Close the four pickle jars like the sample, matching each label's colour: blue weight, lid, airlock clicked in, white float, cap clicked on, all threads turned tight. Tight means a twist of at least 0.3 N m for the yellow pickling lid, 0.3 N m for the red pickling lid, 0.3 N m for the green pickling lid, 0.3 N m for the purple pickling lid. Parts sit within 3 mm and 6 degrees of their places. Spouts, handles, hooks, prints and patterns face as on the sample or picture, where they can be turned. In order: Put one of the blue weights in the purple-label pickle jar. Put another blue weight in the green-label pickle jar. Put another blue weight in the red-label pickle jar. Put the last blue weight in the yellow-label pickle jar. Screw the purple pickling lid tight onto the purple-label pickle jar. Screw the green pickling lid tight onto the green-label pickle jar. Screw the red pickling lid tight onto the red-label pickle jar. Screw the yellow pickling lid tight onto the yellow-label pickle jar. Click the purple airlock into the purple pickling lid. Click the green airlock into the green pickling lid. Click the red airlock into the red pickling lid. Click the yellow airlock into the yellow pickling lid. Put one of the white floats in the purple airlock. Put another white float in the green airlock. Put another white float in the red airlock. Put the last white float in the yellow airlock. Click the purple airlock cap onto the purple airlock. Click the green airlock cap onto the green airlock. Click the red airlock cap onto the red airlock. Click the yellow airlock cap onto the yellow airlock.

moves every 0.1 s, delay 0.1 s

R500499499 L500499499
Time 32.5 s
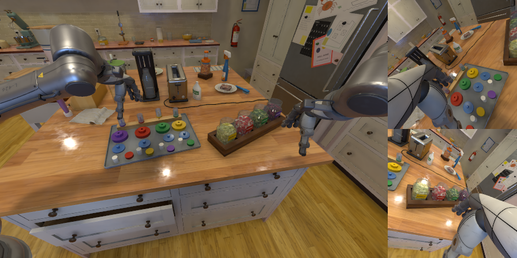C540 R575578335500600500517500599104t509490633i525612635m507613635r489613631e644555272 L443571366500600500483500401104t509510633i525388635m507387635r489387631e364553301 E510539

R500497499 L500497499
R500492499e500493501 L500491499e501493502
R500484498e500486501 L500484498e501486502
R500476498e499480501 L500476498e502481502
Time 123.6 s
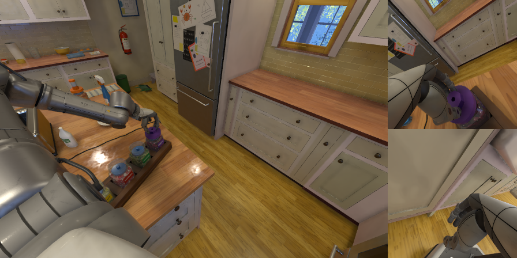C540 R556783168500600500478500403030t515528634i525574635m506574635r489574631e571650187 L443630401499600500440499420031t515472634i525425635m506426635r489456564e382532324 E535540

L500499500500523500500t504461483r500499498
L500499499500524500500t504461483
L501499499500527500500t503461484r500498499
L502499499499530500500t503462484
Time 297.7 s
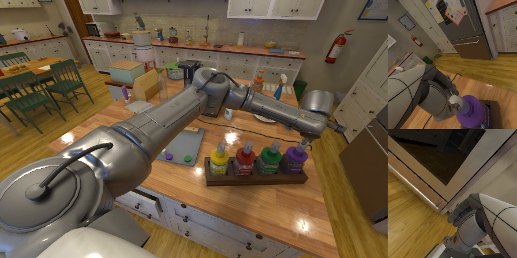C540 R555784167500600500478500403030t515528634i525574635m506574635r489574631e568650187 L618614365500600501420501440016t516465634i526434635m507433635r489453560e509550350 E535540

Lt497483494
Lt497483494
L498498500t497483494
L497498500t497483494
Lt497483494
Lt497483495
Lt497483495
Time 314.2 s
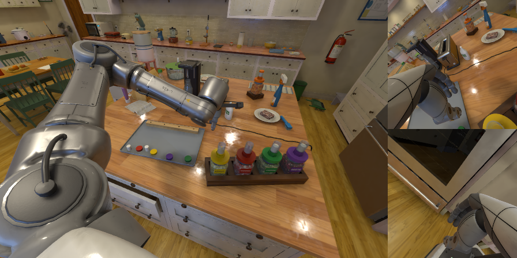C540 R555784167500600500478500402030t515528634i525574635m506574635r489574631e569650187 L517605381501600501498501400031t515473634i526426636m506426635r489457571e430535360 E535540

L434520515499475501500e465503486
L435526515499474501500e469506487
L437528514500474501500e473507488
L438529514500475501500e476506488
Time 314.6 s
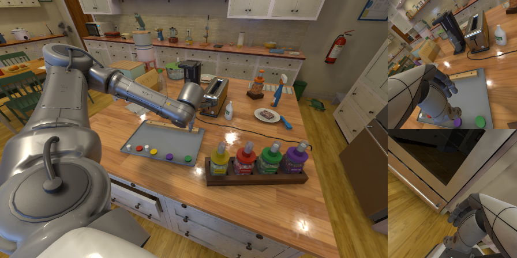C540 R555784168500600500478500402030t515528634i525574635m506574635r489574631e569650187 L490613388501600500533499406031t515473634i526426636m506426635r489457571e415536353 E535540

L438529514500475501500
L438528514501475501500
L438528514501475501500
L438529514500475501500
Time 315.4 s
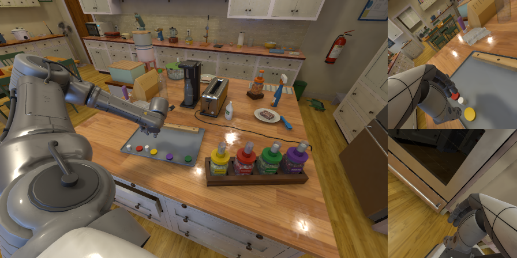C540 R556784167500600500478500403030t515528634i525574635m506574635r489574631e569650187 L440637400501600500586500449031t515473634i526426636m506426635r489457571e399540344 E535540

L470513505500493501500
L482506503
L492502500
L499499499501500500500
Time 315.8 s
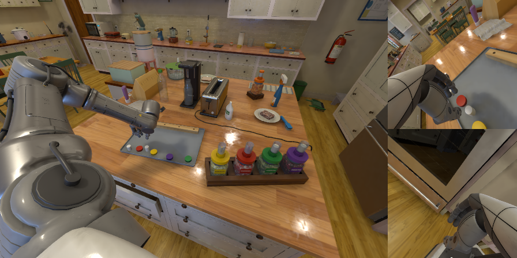C540 R556784167500600500478500403030t515528634i525574635m506574635r489574631e569650188 L429643402500600500590500457031t515473634i526426636m506426635r489457571e397541343 E535540

hold
hold
L501507498
L502516498
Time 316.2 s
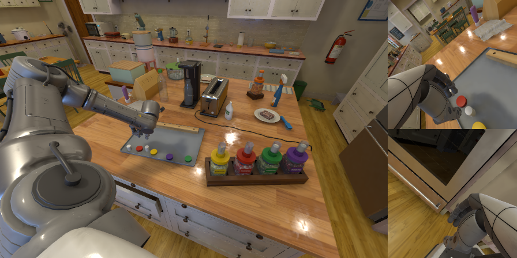C540 R555784168500600500478500403030t515528634i525574635m506574635r489574631e569650188 L429643402500600501590500457031t515473634i526426636m506426635r489457571e397542343 E535540

L502526498
L502532498500500500500
L501533498
L501530498
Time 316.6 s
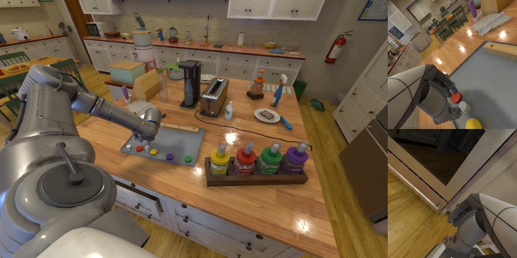C540 R555784168500600500478500402030t515528634i525574635m506574635r489574631e569650188 L430654402500600500590500457031t515473634i526426636m506426635r489457571e400547346 E535540

L501523498
L500516498e507509504
L500507499
hold
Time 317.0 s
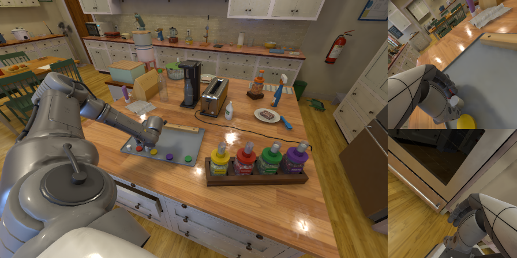C540 R556784167500600500478500403030t515528634i525574635m506574635r489574631e569650187 L429664402500600500591500457031t515473634i526426636m506426635r489457571e403553348 E535540

hold
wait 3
L501498498
hold
L501498498
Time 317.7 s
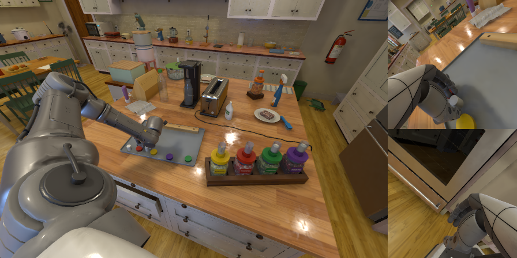C540 R555784167500600500478500403030t515528634i525574635m506574635r489574631e569650187 L430663402500600500590500457031t515473634i526426636m506426635r489457571e403553348 E535540

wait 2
Lt500498500i500503500m500501501
Lt501495500i500506500m500504501
Lt501495500i500506500
Lt501495500i499506500m500506500
Lt501496500i499506500m500506500
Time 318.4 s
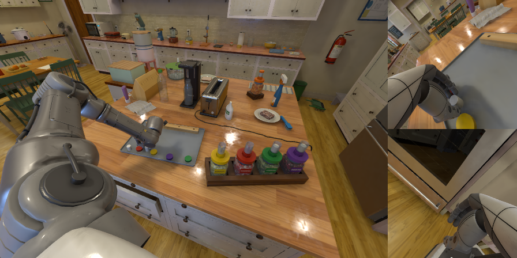C540 R555784167500600500478500403030t515528634i525574635m506574635r489574631e569650187 L430663402500600500590500457023t515469634i526431636m506429636r489457571e403553348 E535540

Lt501496500i500506500m500506500
Lt500496499i500503499m500502499
Lt501488496i499504498m500504497r500500498
Lt502481494i498507497m500507496r500500497
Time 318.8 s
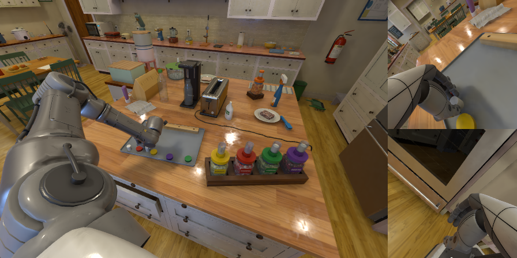C540 R555784168500600500478500403030t515528634i525574635m506574635r489574631e569650187 L430663402500600500590500457018t515468635i526435636m506433636r489457571e403553348 E535540

Lt502480494i498509497m500508496r500500497
L501497498t502482494m500510496r500500497
L501489498t501482494i498510496r500500497
L502478498t501482494r500500497
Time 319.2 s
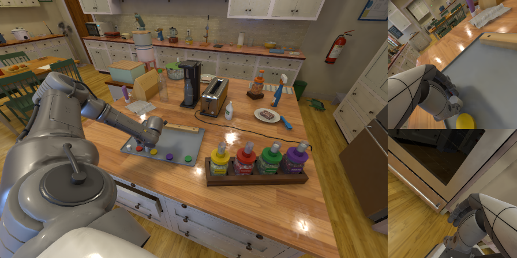C540 R555784167500600500478500403030t515528634i525574635m506574635r489574631e569650187 L430663402500600500590500457016t516465634i526435636m507432635r489457567e403553348 E535540

L506464497500505500500t501482494r500499497
L515456494500512500500t501482494i499509497r500499497
L530455489500518500500t501482494r500499497
L544458485500523500500t501482494
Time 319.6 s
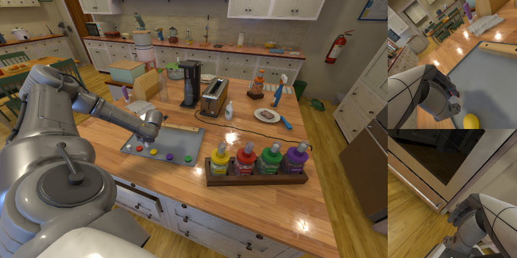C540 R556784167500600500478500402030t515528634i525574635m506574635r489574631e569650187 L433651401500600500587500451015t516465634i526435635m507432635r489456563e399546345 E535540

L552461484499525500500t501482494r500499498e501485499
L554463483499526500500t501482494e504487501
L555464482500526500500t501482494r500498499e507488503
L554464482500525500500t501482494
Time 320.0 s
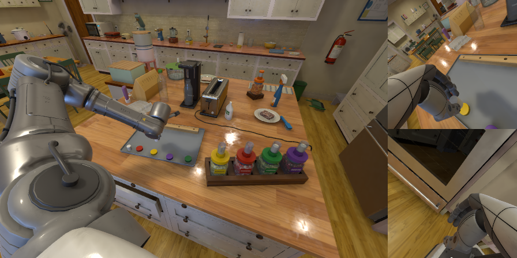C540 R555784168500600500478500403030t515528634i525574635m506574635r489574631e569650188 L452635395500600500566500425015t516465634i526435635m507432635r489455561e399540344 E535540

L554463482500525499500t501482494
L554463482499526499500t501482494
L554464482499526500500t501482494
L554464482500525500500t501482494
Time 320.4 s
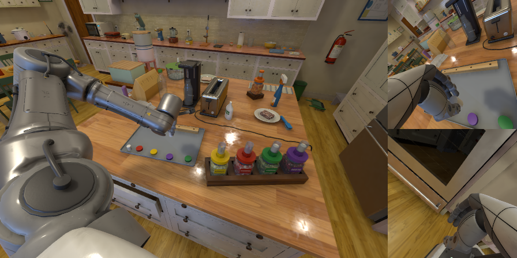C540 R555784168500600500478500402030t515528634i525574635m506574635r489574631e569650187 L474620389500600500535500406015t516465634i526435635m507432635r489453560e402536346 E535540

L554464482500525499500t501482494
L555465482500525499500t501482494e520488510
L557470481499525500500t502482494
L559476481500525500500t502482494
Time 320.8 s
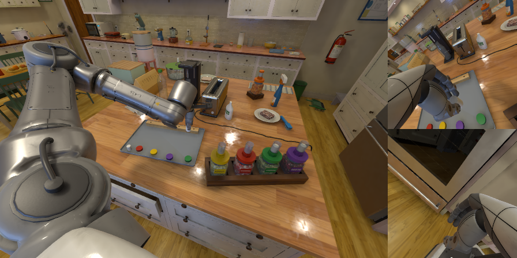C540 R555783168500600500478500402030t515528634i525574635m506574635r489574631e569650187 L496606382500600500500500400015t516465634i526435635m507432635r489453560e410533350 E535540

L561484480500525499500t502482494
L562491480500525499500t502482494
L563494479500525499500t502482494e543501516
L563496479500525499500t502482494e544500514
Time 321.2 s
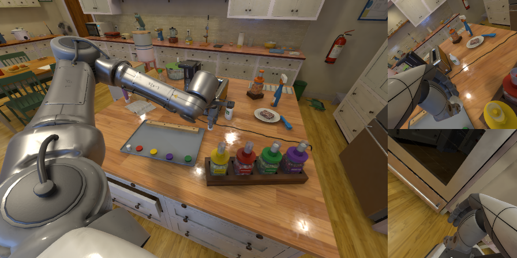C540 R555783168500600500478500402030t515528634i525574635m506574635r489574631e569650187 L521599375499600500465500406015t516465634i526435635m507432635r489453560e424532357 E535540

L563495479500525499500t502482494
L560496480500525499500t502482494
L554499482500522499500t502482494
L544503485500517499500t502482494
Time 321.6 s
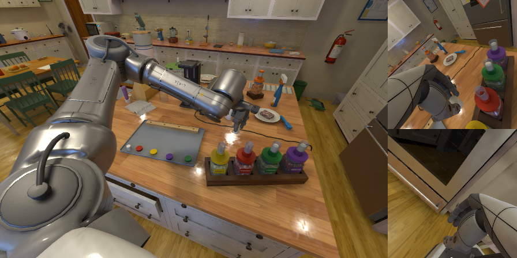C540 R555783168500600500478500403030t515528634i525574635m506574635r489574631e569650187 L546597367499600500434500425015t516465634i526435635m507432635r489453560e442532362 E535540

L528510491499510499500t502482494e526507503
L513514496t502482494
L503511498t502482494
Lt502482494
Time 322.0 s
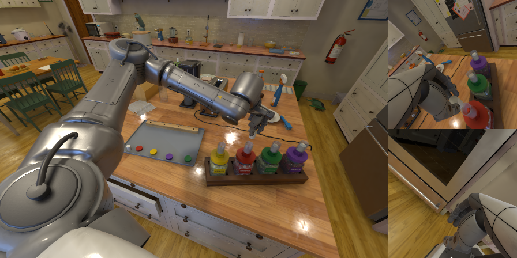C540 R555784167500600500478500402030t515528634i525574635m506574635r489574631e568650187 L560601363499600500422499437015t516465634i526435635m507432635r489453560e453535363 E535540

Lt502482494
Lt502482494
Lt502482494
Lt502482494
L499500500t502482494
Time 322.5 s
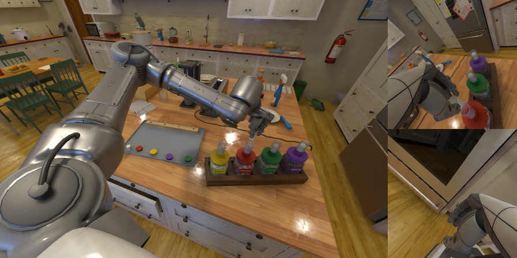C540 R555784167500600500478500403030t515528634i525574635m506574635r489574631e569650187 L560602363500600500423500437015t516465634i526435635m507432635r489453560e453536364 E535540

L498500500t502482494
Lt502482494
Lt502482494
Lt502482494
Lt502482494
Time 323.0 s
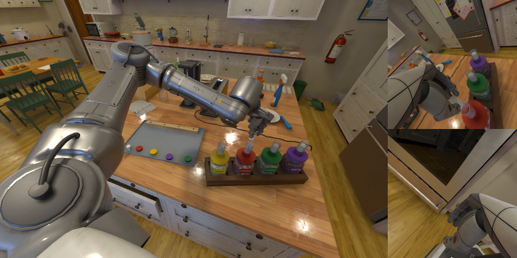C540 R555784167500600500478500402030t515528634i525574635m506574635r489574631e569650187 L560602363500600500423500437015t516465634i526435635m507432635r489453560e453536364 E535540

L499503499t502482494
L499509498501500500500t502482494
L498513498t502482494
L499512498t502482494
L499510498t502482494
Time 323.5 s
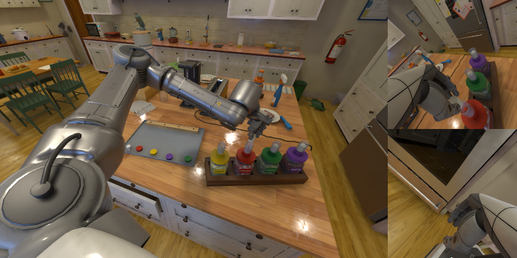C540 R555784168500600500478500403030t515528634i525574635m506574635r489574631e569650187 L560605363500600501423500437015t516465634i526435635m507432635r489453560e453538364 E535540

L500507498t502482494
L499507499t502482494
L499507499t502482494
L499508499
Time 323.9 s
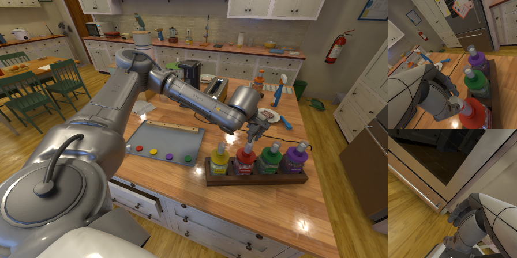C540 R555784167500600500478500402030t515528634i525574635m506574635r489574631e569650187 L560609363500600500423500436015t516465634i526435635m507432635r489453560e453541364 E535540

L499510499
L499508499
L499504499
hold
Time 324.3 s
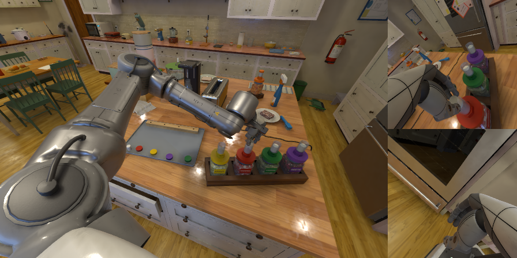C540 R555784167500600500478500403030t515528634i525574635m506574635r489574631e569650187 L559613363500600500423500437015t516465634i526435635m507432635r489453560e454544365 E535540

hold
hold
Lt501491497i499504499m500505498
L500499499t500499500i500501500m500501500
Lt500501500i500499500m500499500
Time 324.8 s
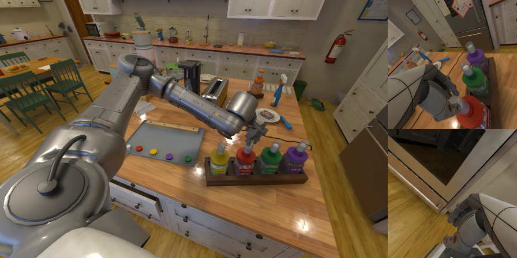C540 R555784167500600500478500402030t515528634i525574635m506574635r489574631e569650187 L559613363500600500423500437016t516466634i527435635m507432635r489453560e454544365 E535540

hold
Lt500500499i500499500m500499500
Li500499500m500499500
Lt499504500i500494500m500495500
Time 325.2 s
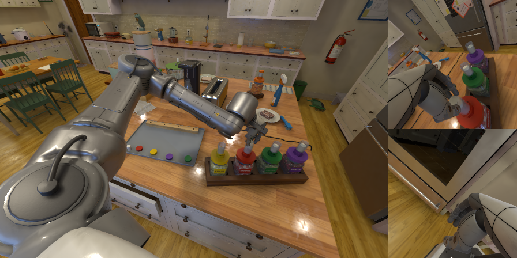C540 R555784167500600500478500403030t515528634i525574635m506574635r489574631e569650187 L559613363500600500423500437019t516468634i527433635m507431636r489453560e454544365 E535540

Lt499507500i499491499m500493499r500502505
Lt499505501i499494500m500496500r500503507
Lm500499500r500503507
L499494499r500501506
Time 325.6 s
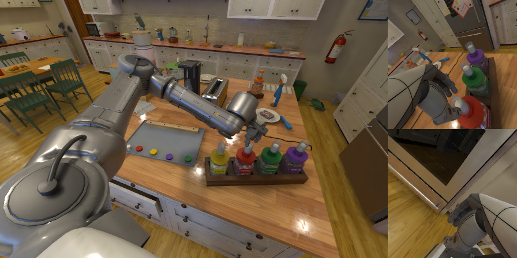C540 R555784167500600500478500403030t515528634i525574635m506574635r489574631e569650187 L560613363500600500423500437032t515473634i526426635m507425635r489456566e454544365 E535540

L499485500
L495480509r500500503
L489482522500499500500e485484498
L487487525
